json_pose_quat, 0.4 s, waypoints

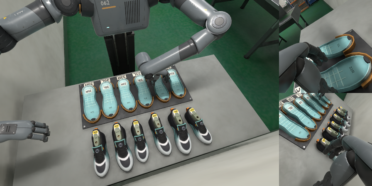R 513 -464 234, -1 -14 -99, 9 99 -14, 73, tips 17 2 123, 28 91 125, 6 91 125, -17 91 121. L 330 158 72, 11 0 -99, 11 -99 1, 69, tips 17 -4 124, 27 -90 125, 6 -89 125, -16 -90 121. Base. Camera 755 -109 796, -47 15 -87, 29 96 1
{"right": {"position": [0.513, -0.464, 0.234], "rotation": [0.002, -0.044, -0.996, 0.071], "gripper": 0.073, "thumb": [0.017, 0.002, 0.123], "index": [0.028, 0.091, 0.125], "middle": [0.006, 0.091, 0.125], "ring": [-0.017, 0.091, 0.121]}, "left": {"position": [0.330, 0.158, 0.072], "rotation": [0.001, 0.997, 0.053, 0.057], "gripper": 0.069, "thumb": [0.017, -0.004, 0.124], "index": [0.027, -0.090, 0.125], "middle": [0.006, -0.089, 0.125], "ring": [-0.016, -0.090, 0.121]}, "base": [0.000, 0.000, 0.000]}

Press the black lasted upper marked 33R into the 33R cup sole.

{"right": {"position": [0.514, -0.465, 0.233], "rotation": [0.000, -0.042, -0.997, 0.072], "index": [0.028, 0.092, 0.125], "middle": [0.006, 0.090, 0.125], "ring": [-0.017, 0.090, 0.121]}, "left": {"position": [0.385, 0.131, 0.092], "rotation": [-0.010, 0.933, 0.359, 0.034], "gripper": 0.070, "thumb": [0.017, -0.003, 0.124], "middle": [0.006, -0.090, 0.124], "ring": [-0.016, -0.091, 0.121]}}
